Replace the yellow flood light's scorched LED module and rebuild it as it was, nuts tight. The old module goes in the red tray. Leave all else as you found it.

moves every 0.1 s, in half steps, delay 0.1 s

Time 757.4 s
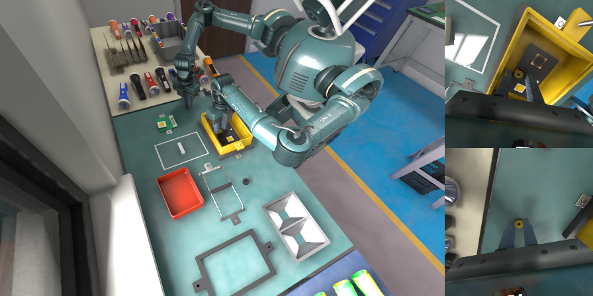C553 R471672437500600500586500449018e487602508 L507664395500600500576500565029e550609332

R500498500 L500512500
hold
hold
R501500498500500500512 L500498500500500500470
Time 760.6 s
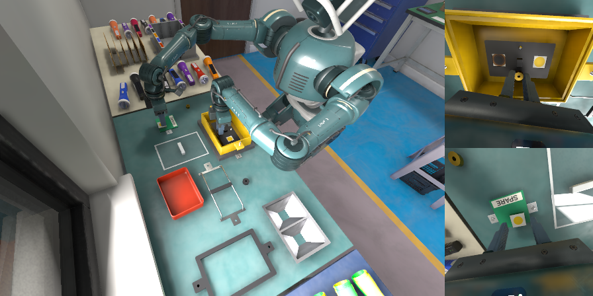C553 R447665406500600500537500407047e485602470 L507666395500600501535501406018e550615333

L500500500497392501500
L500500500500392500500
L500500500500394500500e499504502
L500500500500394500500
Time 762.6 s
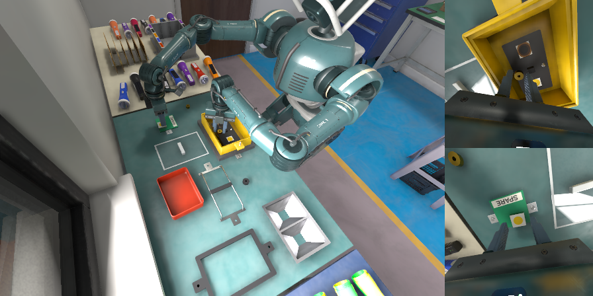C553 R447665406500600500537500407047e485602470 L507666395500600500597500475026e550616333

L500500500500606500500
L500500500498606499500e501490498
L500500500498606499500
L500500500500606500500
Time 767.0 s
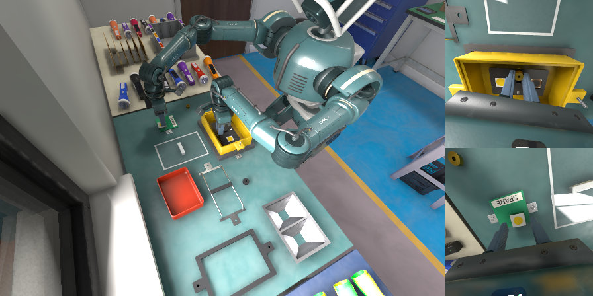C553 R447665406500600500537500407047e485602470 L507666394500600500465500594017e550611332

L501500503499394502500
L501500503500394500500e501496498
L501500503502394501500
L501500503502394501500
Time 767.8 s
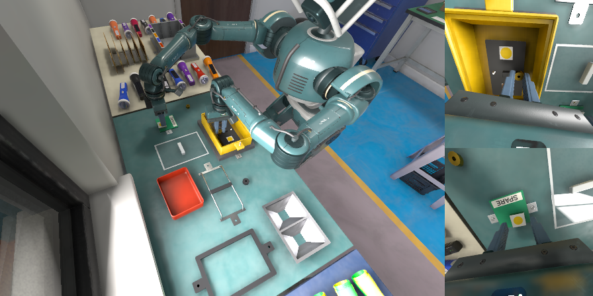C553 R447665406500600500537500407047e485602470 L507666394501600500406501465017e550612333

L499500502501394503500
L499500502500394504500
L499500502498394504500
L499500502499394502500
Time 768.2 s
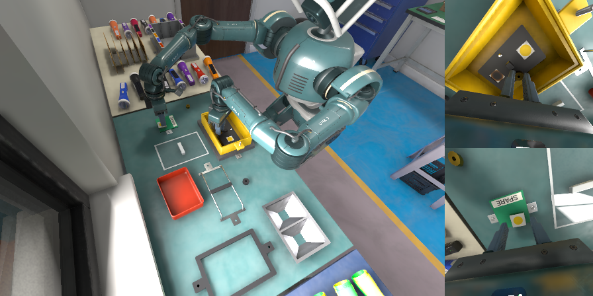C553 R447665406500600500537500407047e485602470 L507666394501600500459501409017e550613332

L499500502499394502500e500500500
L500500500498394504500
L500500500499394502500
L500500500497392501500
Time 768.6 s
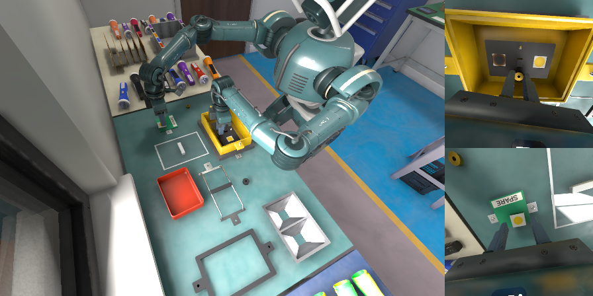C553 R447665406500600500537500407047e485602470 L507666395500600501536501407017e550614332

L500500500498392499500e500500500
L500500500500394500500
L500500500500394500500
L500500500500394500500
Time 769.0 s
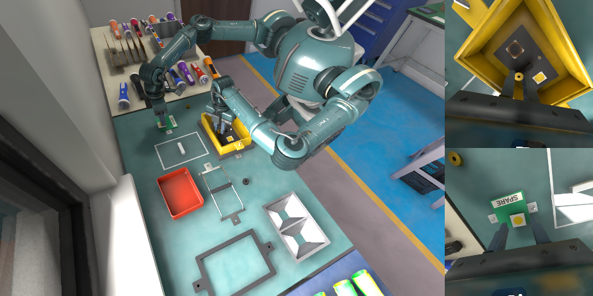C553 R447665406500600500537500407047e485602470 L507666395500600500592500460017e550614333

L500500500500394500500e501500498
L500498500500400500500
L501500498500438500500
L501500498500478500500
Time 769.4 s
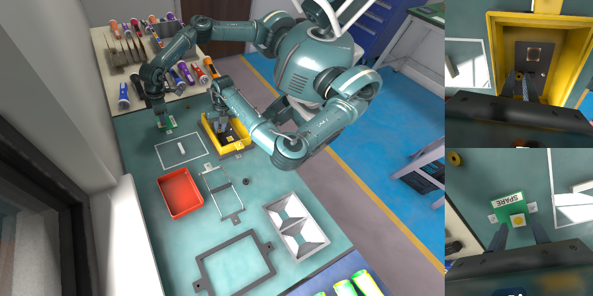C553 R447665406500600500537500407047e485602470 L507666395500600500595500532017e550615333

hold
hold
L500500500500500500510
L500500500500500500509
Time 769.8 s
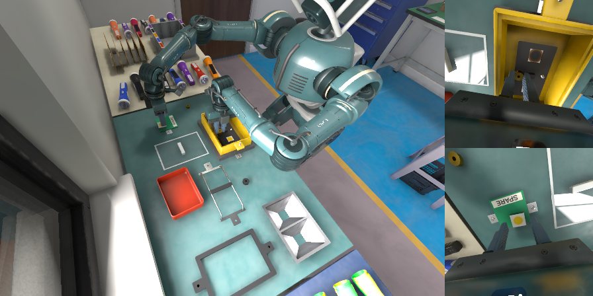C553 R447665406500600500537500407047e485602470 L507666395500600500594500535017e550616333

hold
hold
L500498500500508500500
L500498500500544500500
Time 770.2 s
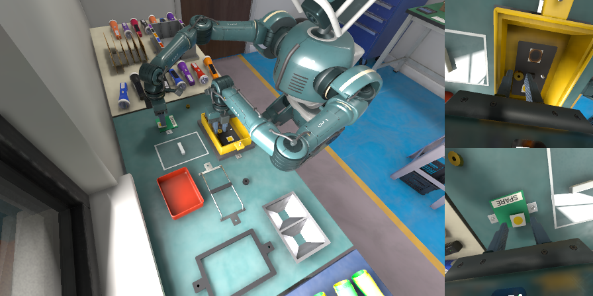C553 R447665406500600500537500407047e485602470 L507666394500600500594500535026e550616333

L500498500500582500500
L500498500500602500500
L500498500498606499500e497486501
L500498500498606499500
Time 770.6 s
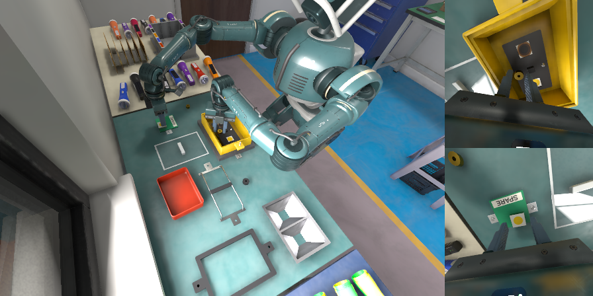C553 R447665406500600500537500407047e485602470 L507666394500600500597500476026e550615333

L500500500500606500500
L500500500501606498500
L500500500501606498500
L500500500500606500500e500494500
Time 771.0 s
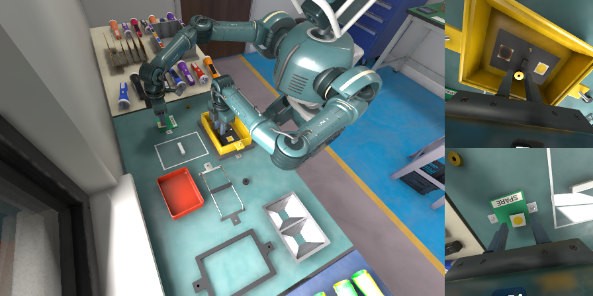C553 R447665406500600500537500407047e485603470 L507665394500600500551500414026e550614333

L500500500500606500500
L500500500498606499500
L500502500498606499500
L500500500500606500500e501492498
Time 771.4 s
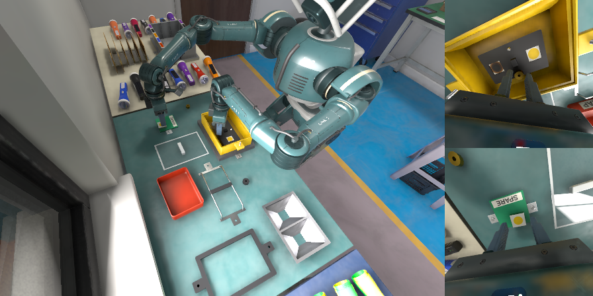C553 R447665406500600500537500407047e485602470 L507665395500600500475500403026e550613333

L500500500501606498500
L500500500500604500500
L500500500500604500500
L500500500498606499500
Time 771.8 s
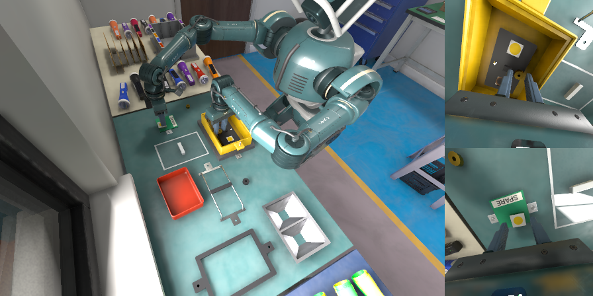C553 R447665406500600500537500407047e485602470 L507665395500600500414500449026e550612332

L500500500498606499500
L500500500500606500500e501494498
L500500500501606498500
L500500500500606500500
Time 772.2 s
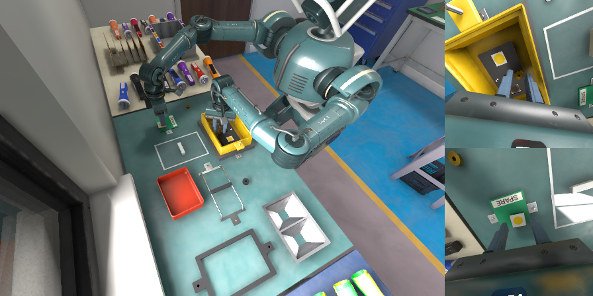C553 R447665406500600500537500407047e485602470 L507665395500600500403500525026e550612332

L500500500500606500500
L500500500500606500500e501490498
L500500500498606499500
L500498500498606499500
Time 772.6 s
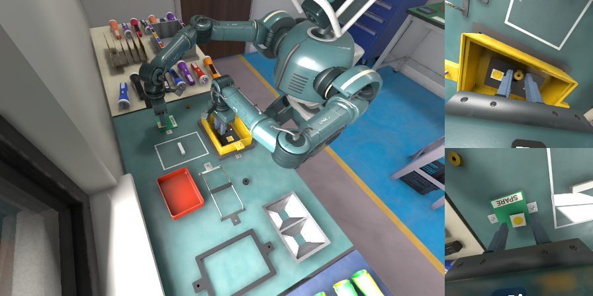C553 R447665406500600500537500407047e485602470 L507666394500600500449500586026e550611332

L500500500500606500500
L500500500501606498500
L500500500500606500500
L500500500500606500500
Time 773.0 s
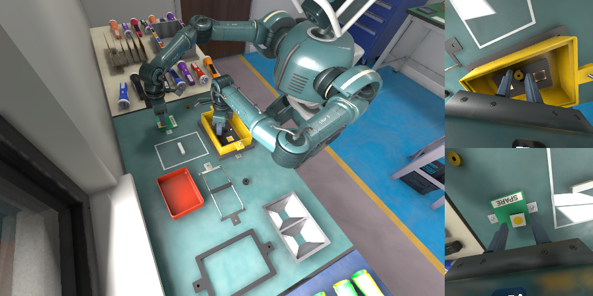C553 R447665406500600500537500407047e485602470 L507665394500600500525500597026e550611332

L500500500500598500500e500496500
L500500500500562500500
L500500500
L500502500500504500500
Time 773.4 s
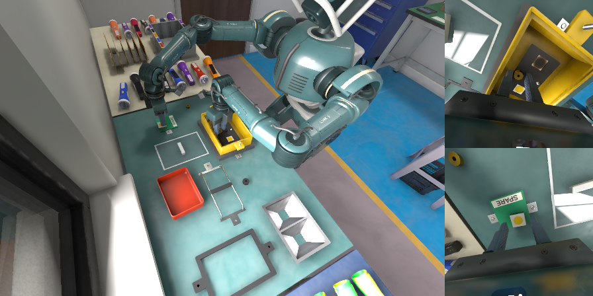C553 R447665406500600500537500407047e485602470 L507665395500600500573500568026e550610332

L500500500
hold
hold
L500502500
L498504499500500500474
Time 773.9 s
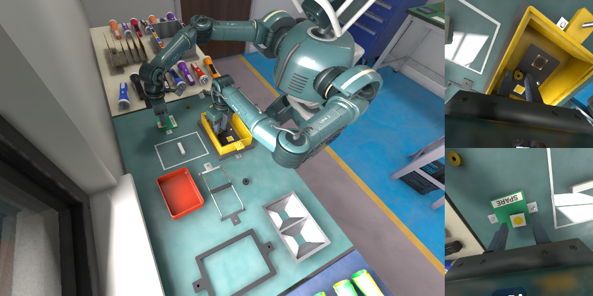C553 R447665406500600500537500407047e485602470 L507665395500600500574500568026e550610332

hold
hold
hold
L500500500500492500500
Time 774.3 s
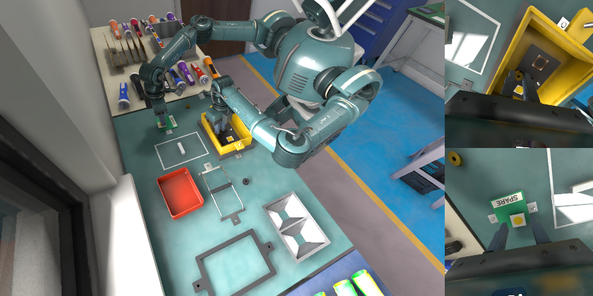C553 R447665406500600500537500407047e485602470 L507666394500600500574500567018e550611332

L500500500500456500500
L500500500500416500500e500500500
L500500500500398500500
L499500502500396500500
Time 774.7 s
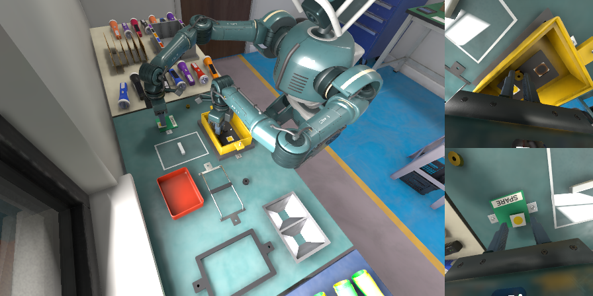C553 R447665406500600500537500407047e485602470 L507666394500600500540500592018e550611332

L501500503500394500500e501498498
L501500503500394500500
L500500500499394502500
L500500500499394502500
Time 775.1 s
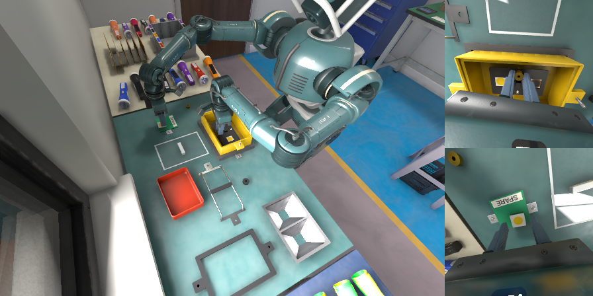C553 R447665406500600500537500407047e485602470 L507666394500600500464500593018e550611333

L499500502502394501500
L499500502502394501500e500498500
L499500502501394503500
L499500502501394503500
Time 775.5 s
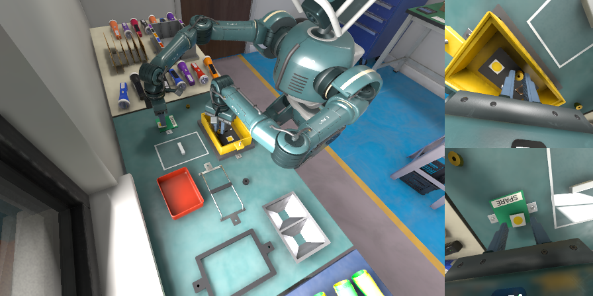C553 R447665406500600500537500407047e485602470 L507666394501600500408501540018e550612333

L499500502501394503500
L499500502501394503500
L499500502501394503500e500500500
L499500502498394504500
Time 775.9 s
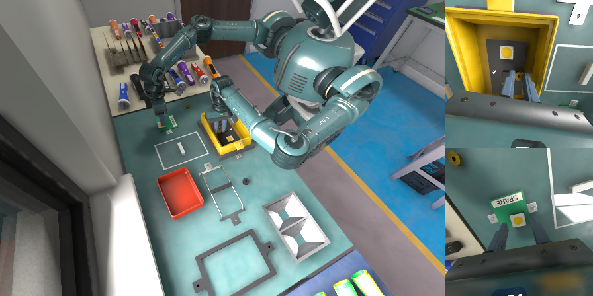C553 R447665406500600500537500407047e485602470 L507666394501600500407501463018e550613333

L499500502498394504500
L499500502498394504500
L499500502498394504500e500500500
L497500501499396502500
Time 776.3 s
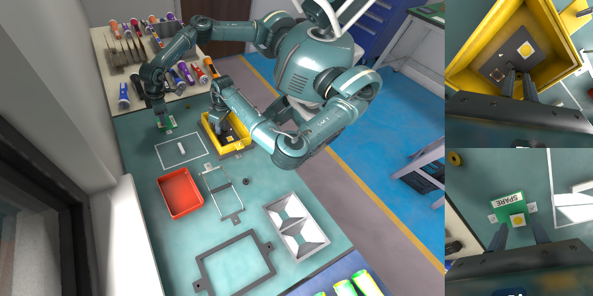C553 R447665406500600500537500407047e485602470 L507666394501600501461501408018e550613333

L497500501499396502500
L497500501499394502500e500500500
L498500499499394502500
L498500499497394501500
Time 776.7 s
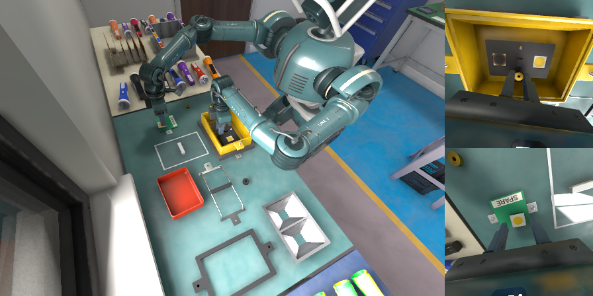C553 R447665406500600500537500407047e485602470 L507666395500600501537500407018e550614333

L498500499499394502500
L500500500499394502500e500502500
L500500500500394500500
L500500500500394500500
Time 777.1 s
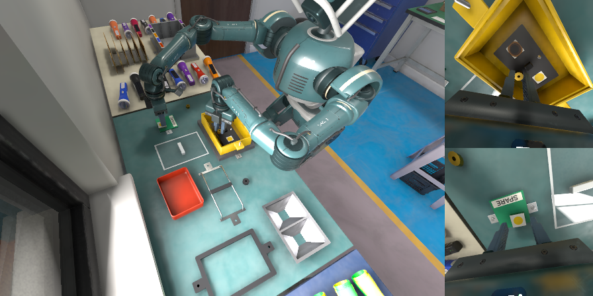C553 R447665406500600500537500407047e485602470 L507666395500600500592500460018e550615333

L500500500500394500500
L500500500500402500500e500500500
L500500500500438500500
L500498500500476500500
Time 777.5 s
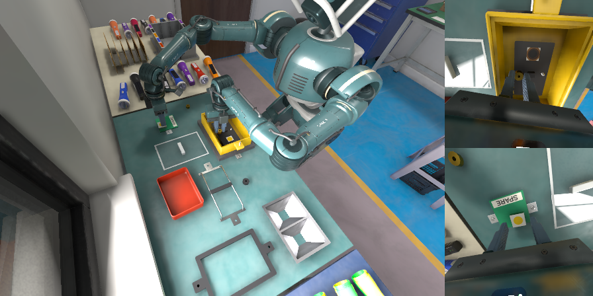C553 R447665406500600500537500407047e485602470 L507666395500600500595500531018e550616333

hold
L500500500
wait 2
L500496500
L500492500
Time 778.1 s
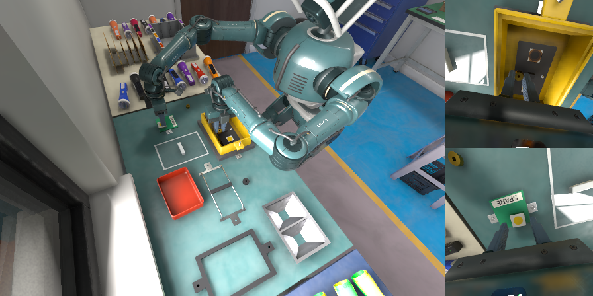C553 R447665406500600500537500407047e485602470 L507666395500600500593500536018e550616333

hold
hold
hold
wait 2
L500478500500510500500
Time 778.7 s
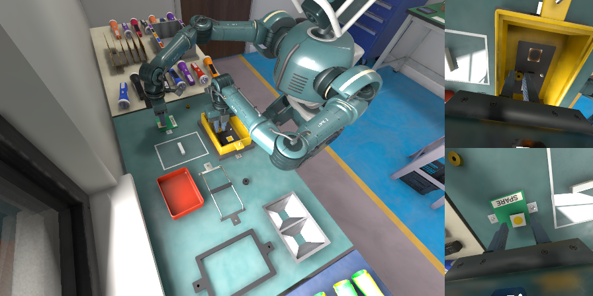C553 R447665406500600500537500407047e485602470 L507665395500600500594500535018e550615333

L501452498500520500500
L505428489
L510420474500502500500
L524440445500494500500e538454458
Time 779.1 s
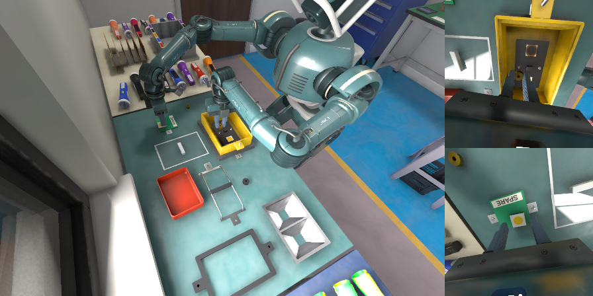C553 R447665406500600500537500407047e485602470 L507656394500600500596500527018e550611332

L534468419500488500500e560458440
L539486405500488500500e575482432
L540496404501490498500e579500436
L542500403e583504442
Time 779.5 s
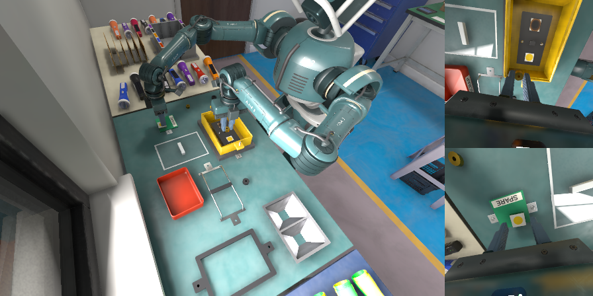C553 R447665406500600500537500407047e485602470 L514647378499600500594500533018e561603321

L542500403
L541498404
L540500404
L540500404
